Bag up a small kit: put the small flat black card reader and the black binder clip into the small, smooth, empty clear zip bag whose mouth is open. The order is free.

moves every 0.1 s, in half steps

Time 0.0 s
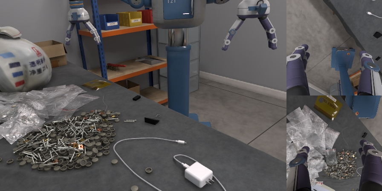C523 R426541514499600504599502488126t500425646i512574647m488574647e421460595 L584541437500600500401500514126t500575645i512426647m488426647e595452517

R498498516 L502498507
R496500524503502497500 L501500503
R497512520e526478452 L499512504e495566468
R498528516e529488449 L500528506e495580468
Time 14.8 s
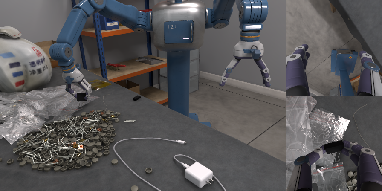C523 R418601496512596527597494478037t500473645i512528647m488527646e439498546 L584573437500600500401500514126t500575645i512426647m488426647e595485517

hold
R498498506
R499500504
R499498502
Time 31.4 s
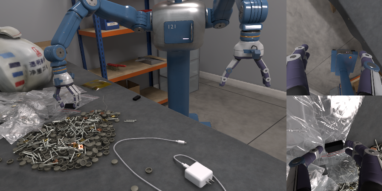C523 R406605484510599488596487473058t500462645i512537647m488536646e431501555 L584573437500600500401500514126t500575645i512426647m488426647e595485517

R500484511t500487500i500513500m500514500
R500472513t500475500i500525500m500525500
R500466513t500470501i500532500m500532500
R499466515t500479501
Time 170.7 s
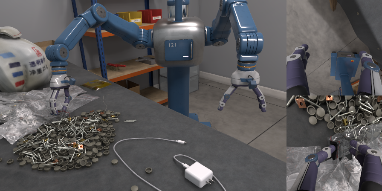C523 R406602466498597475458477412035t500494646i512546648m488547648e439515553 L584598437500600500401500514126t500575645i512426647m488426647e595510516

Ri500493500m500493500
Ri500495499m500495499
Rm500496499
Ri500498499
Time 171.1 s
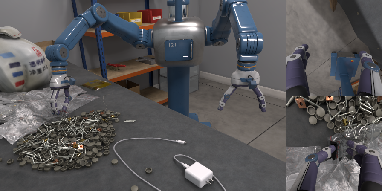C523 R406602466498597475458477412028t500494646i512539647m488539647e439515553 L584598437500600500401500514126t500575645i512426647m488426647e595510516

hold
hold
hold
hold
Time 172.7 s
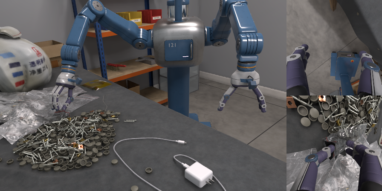C523 R406600466481586453459450424028t500493647i512538647m488538647e434509566 L584598437500600500401500514126t500575645i512426647m488426647e595510516

R501502503
R501506503
R501506503
R499504502
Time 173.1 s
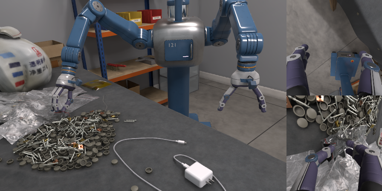C523 R406601464480586452460449424028t500493647i512538647m488538647e435510564 L584598437500600500401500514126t500575645i512426647m488426647e595510516

R499504502
R501504504
R500500506
R501498509
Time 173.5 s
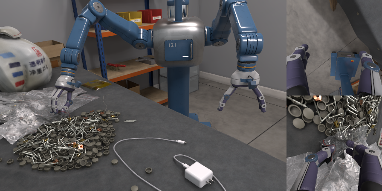C523 R405602462480586452460449424028t500493647i512538647m488538647e436510562 L584598437500600500401500514126t500575645i512426647m488426647e595510516

hold
hold
hold
hold
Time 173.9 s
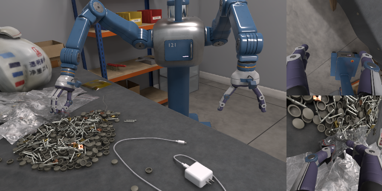C523 R405602462480586452460449424028t500493647i512538647m488538647e436510562 L584598437500600500401500514126t500575645i512426647m488426647e595510516

hold
hold
hold
hold
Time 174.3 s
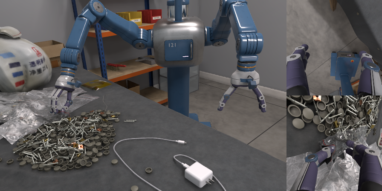C523 R405602462480586452460449424028t500493647i512538647m488538647e436510562 L584598437500600500401500514126t500575645i512426647m488426647e595510516

hold
hold
hold
hold
hold
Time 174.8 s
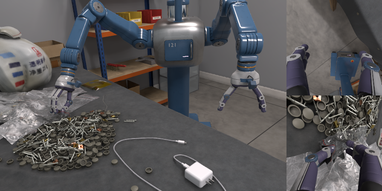C523 R405602462480586452460449424028t500493647i512538647m488538647e436510562 L584598437500600500401500514126t500575645i512426647m488426647e595510516

hold
hold
hold
hold
hold
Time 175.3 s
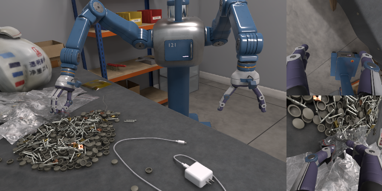C523 R405602462480586452460449424028t500493647i512538647m488538647e436510562 L584598437500600500401500514126t500575645i512426647m488426647e595510516

hold
hold
hold
hold
Ri500493500m500493500
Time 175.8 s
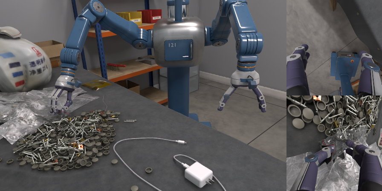C523 R405602462480586452460449424028t500493647i512538647m488538647e436510562 L584598437500600500401500514126t500575645i512426647m488426647e595510516

Ri500495501m500494501
Ri500495501m500494501
Ri500495501m500494501
Ri500494500m500493500
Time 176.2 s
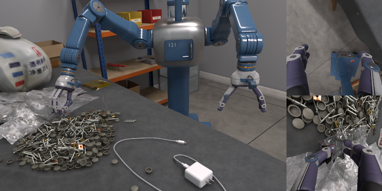C523 R405602462480586452460449424022t500493647i512532648m488532648e436510562 L584598437500600500401500514126t500575645i512426647m488426647e595510516

Ri500493500m500493500
Ri500493500m500493500
Ri500493500m500493500
Ri500493500m500493499
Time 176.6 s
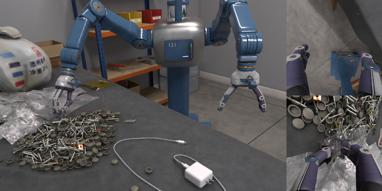C523 R405602462480586452460449424015t500493647i512525648m488524648e436510562 L584598437500600500401500514126t500575645i512426647m488426647e595510516

Ri500493499m500493499
Ri500494499
hold
hold
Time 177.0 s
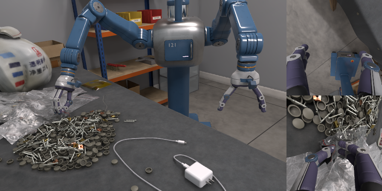C523 R405602462480586452460449424008t500493647i512518647m488517647e436510562 L584598437500600500401500514126t500575645i512426647m488426647e595510516

hold
Ri500491497m500491497
hold
Ri500491497m500491497
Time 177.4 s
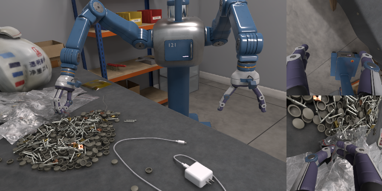C523 R405602462480586452460449424004t500493647i512513646m488513646e436510562 L584598437500600500401500514126t500575645i512426647m488426647e595510516

Ri500491496m500491496
Ri500491496m500491496
Ri500491496m500491496
Ri500492496m500492496
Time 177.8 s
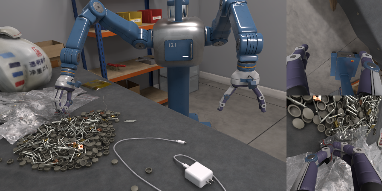C523 R405602462480586452460449424000t500492647i512503641m488503641e436510562 L584598437500600500401500514126t500575645i512426647m488426647e595510516

Ri500492495m500492495
Ri500493496
Ri500494496
Ri500495496m500495496
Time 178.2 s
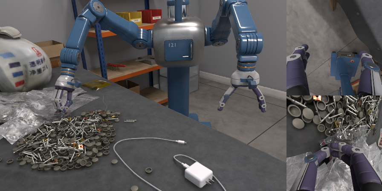C523 R405602462480586452460449424000t500489648i512498639m488498638e436510562 L584598437500600500401500514126t500575645i512426647m488426647e595510516

Ri500495496
hold
R502492511m500496497
R502486513
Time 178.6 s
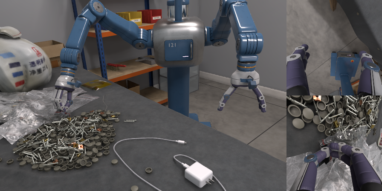C523 R405602462480586452460449424000t500489648i512497637m488497637e436510562 L584598437500600500401500514126t500575645i512426647m488426647e595510516

R500480517
R498476518503500499500
R496474522505500498500
R496472522505502498500
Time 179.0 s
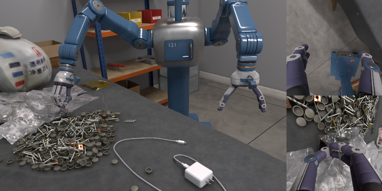C523 R405598464481587454460450423000t500489648i512497637m488496637e435509565 L584598437500600500401500514126t500575645i512426647m488426647e595510516

R497472525505502498500
R497476525505500498500
R498478523505500498500
R499480519
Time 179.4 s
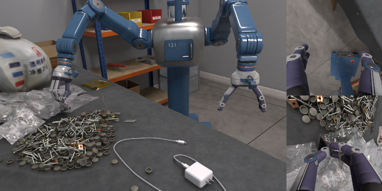C523 R404593467483588457459454422000t500489648i512497637m488496637e434507568 L584598437500600500401500514126t500575645i512426647m488426647e595510516

R502486513
hold
hold
hold
hold
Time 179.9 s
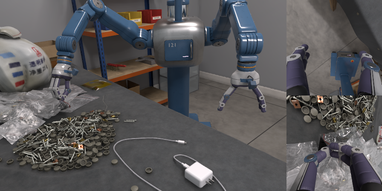C523 R404591468483589457458454422000t500489648i512497637m488496637e435507569 L584598437500600500401500514126t500575645i512426647m488426647e595510516

hold
R500494511510504495500
R500490511519506490500
R504488508521506489500
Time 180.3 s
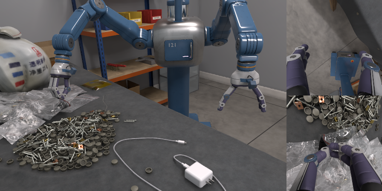C523 R404590468486592464455461420000t500489648i512497637m488496637e437507566 L584598437500600500401500514126t500575645i512426647m488426647e595510516

R505490508524506487500
R505490510524508485500
R504490512524508485500
R504490512522506487500
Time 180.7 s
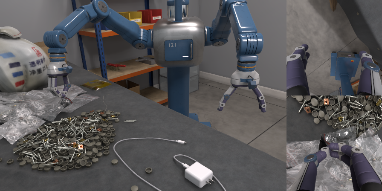C523 R405589469495598483448483417000t500489648i512497637m488496637e441509556 L584598437500600500401500514126t500575645i512426647m488426647e595510516

R503490510519506488500
R503492510511504493500
hold
hold
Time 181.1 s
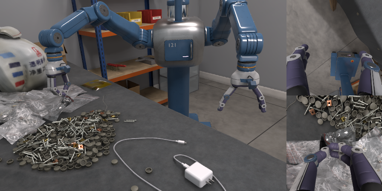C523 R406588470499599490446491416000t500489648i512497637m488496636e443512550 L584598437500600500401500514126t500575645i512426647m488426647e595510516

hold
hold
hold
hold
R503492514503502499500
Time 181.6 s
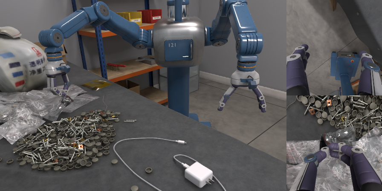C523 R406588470499599490446491417000t500489648i512497637m488496636e443512550 L584598437500600500401500514126t500575645i512426647m488426647e595510516

R506486517506502496500
R508484518506504496500
R510484521508504496500
R509482522508504495500
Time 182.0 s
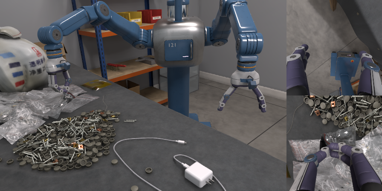C523 R407584472502600495444497417000t500489648i512497637m488496636e444512550 L584598437500600500401500514126t500575645i512426647m488426647e595510516

R511482523509504493500
R511484523511506493500
R511486521511506493500
R509492516
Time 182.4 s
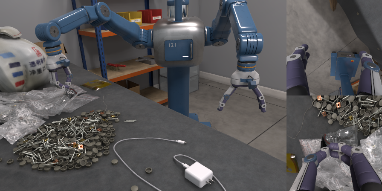C523 R409581475508600502441506419000t500489648i512497637m488496636e444513549 L584598437500600500401500514126t500575645i512426647m488426647e595510516

hold
hold
hold
hold
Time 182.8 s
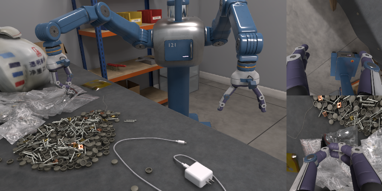C523 R409581475508600502441506419000t500489648i512497637m488496636e444513549 L584598437500600500401500514126t500575645i512426647m488426647e595510516

hold
R505496515503504499500
R510492519506506496500
R515490523509506493500
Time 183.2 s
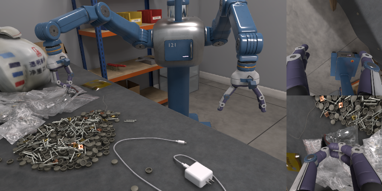C523 R411581477510599505439510421000t500489648i512497637m488496636e445513549 L584598437500600500401500514126t500575645i512426647m488426647e595510516

R516490525510508491500
R521488529512510490500
R522486533514512490500
R526484535515512488500
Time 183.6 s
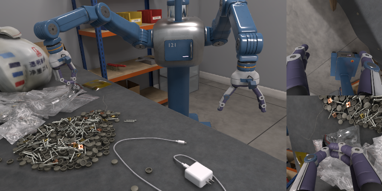C523 R415578481518598513435521427000t500489648i512496637m488496636e445514548 L584598437500600500401500514126t500575645i512426647m488426647e595510516

R526484535516514486500
R525484537514514486500
R525486537514512486500
R526484535514512486500
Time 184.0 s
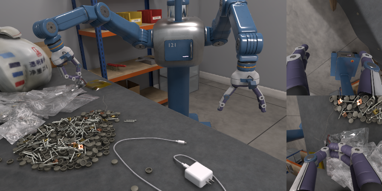C523 R420575487529593521432536436000t500489648i512496637m488496636e444513549 L584598437500600500401500514126t500575645i512426647m488426647e595510516

R524486532514512486500
R521488529511510487500
R516492527510508489500
R513492524507506492500
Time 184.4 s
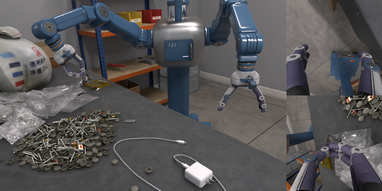C523 R424573491539589526432546443000t500489648i512496637m488496636e443514549 L584598437500600500401500514126t500575645i512426647m488426647e595510516

R510494519504506495500
R507496515
hold
hold
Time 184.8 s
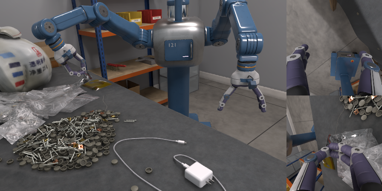C523 R424572492541588526432548445000t500489648i512496637m488496636e442513550 L584598437500600500401500514126t500575645i512426647m488426647e595510516

hold
hold
R508500507500502500500 L495494507494508506500t500488500i500512500m500512500
R515500505500504500500 L488492509490518511500
R520498503500506500500 L486488510489522513500t500489500i500511500m500511500
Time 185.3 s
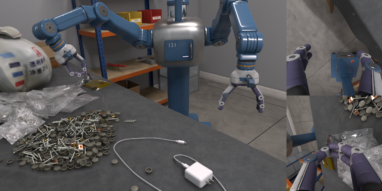C523 R426572492541588526431548446000t500489648i512496637m488496636e443513551 L583598437496600497402497520114t500566646i512435647m488435647e596508518

R525500503499510502500 L481486510488522515500t500499500i500501500m500501500
R529502498497512501500 L477486511488522515500t500488502i500509502m500509502
R533502497497514501500 L474486512488522515500t500500499i500501500m500501500
R538502495499518502500 L470484512488522515500t500499499
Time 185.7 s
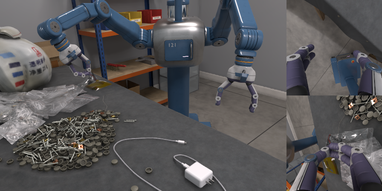C523 R431573490542588522427547451000t500489648i512496637m488496636e444509553 L577595438484598489408489537099t500558647i512442648m488442648e597502522

R543502492499520502500 L467484514488522515500t500495500i500505500m500505500
R548502490499522502500 L463484514488524515500t500502499i500498499m500498499
R551502489497522501500 L460486515488524517500t500492501i500506501m500506501
R552504487497522501500 L458486515488524517500t500504499i500497499m500497499
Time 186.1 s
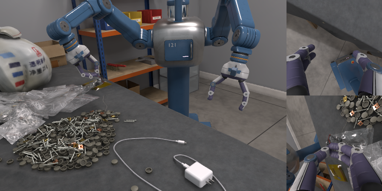C523 R442574486543589515419546462000t500489648i512496637m488496636e447504555 L569592440471595485417484553099t500558646i512442647m488442647e596499525

R553504488497524501500 L458486515488524517500i500497499m500497499
R556504486499524502500 L457486514488524517500i500496499m500496499
R559504485499526502500 L454488515488526517500
R558504487497524501500 L451492516488526517500
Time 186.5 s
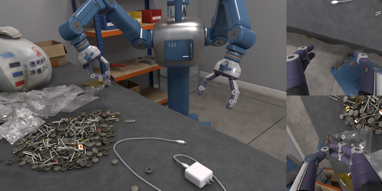C523 R454575482544590507413544477000t500489648i512496637m488496636e451499557 L559590443458589483430480569104t500561645i512440647m488440647e595497527

R556504486497524503500 L451494516488526517500
R554502486499524504500 L450494516486526516500
R554502486499524502500 L450496516485526518500
R551504489500522500500 L451500518487526519500
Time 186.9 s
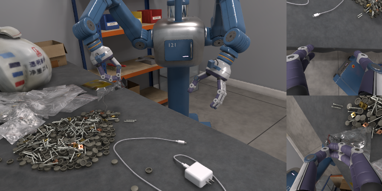C523 R466577478542591498409542492000t500489648i512496637m488496636e458494557 L548589445444581483447481583104t500561645i512440647m488440647e591497528

R546504489499520502500 L451502516488526517500
R542502490499518502500 L450504516488526517500
R540502489497516501500 L450504516487526519500
R537504492498514499500 L451508516487526519500
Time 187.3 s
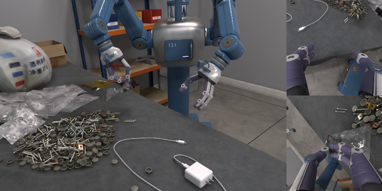C523 R474578475540591493409540503000t500489648i512496637m488496636e465491556 L538589448434574487464483592104t500561645i512440647m488440647e588500525

R534508493500512500500 L452508515488526517500
R534514493500508500500 L452510515488524517500
R535522491 L455512513488524517500
R534532493 L457514514488526517500
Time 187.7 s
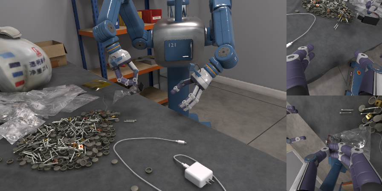C523 R483581472539591490409540510000t500489648i512496637m488496636e472491554 L526592450422563495486490599104t500561645i512440647m488440647e584506522

R532538495499500502500 L459514513488524517500
R529542496 L461514514488524517500
R525544496499500502500 L465514513488524517500
R520542497499500502500 L468512512488522515500
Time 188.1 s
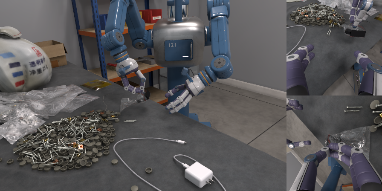C523 R489591470538592490408539510000t500489648i512496637m488496636e477493548 L518595452416554505505499600104t500561645i512440647m488440647e581514517

R518540498 L470512512488522515500
R515536501499500502500 L472512511488522515500
R510532502 L477510511488522515500
R506524502499500502500 L482508508488522515500
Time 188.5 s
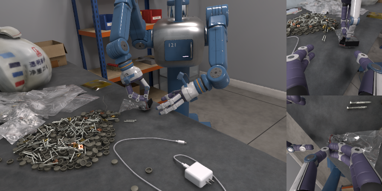C523 R492599469537593490408538510000t500489648i512496637m488496636e480496544 L512598454412545515521509597104t500561645i512440647m488440647e579523513

R503516503 L487506508491520514500
R501506503 L493502508495512509500
hold
hold
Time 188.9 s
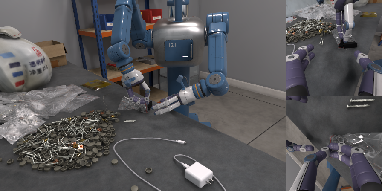C523 R492602469536593490408537510000t500489648i512496636m488496636e481497543 L510599454411541522530515594104t500561645i512440647m488440647e579529510

hold
hold
hold
hold
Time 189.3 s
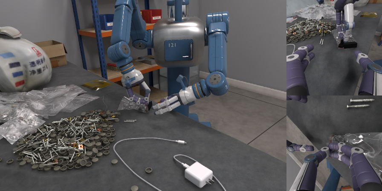C523 R492602469536593490408537510000t500489648i512496636m488496636e481497543 L510599454411541521529515594104t500561645i512440647m488440647e579529511

L500494506
hold
hold
hold
